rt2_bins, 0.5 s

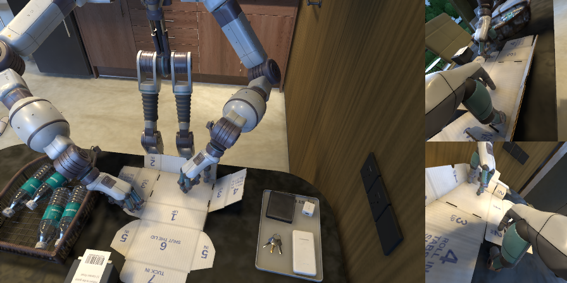R 690 -5 8, 4 14 -99, 31 94 14, 31, tips 24 22 135, 24 94 137, 8 54 93. L 584 226 23, -1 0 -100, -60 80 0, 46, tips 21 -12 154, 21 -102 154, 8 -54 91. Base. Camera 1261 336 910, -72 -5 -70, -7 100 0

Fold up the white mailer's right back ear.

0 128 128 126 127 128 128 187 128 128 128 128 128 128 128 128 128 128 128 128 128 128 128 154 128 128 128 128 128 128 128 128 128 128 128 128
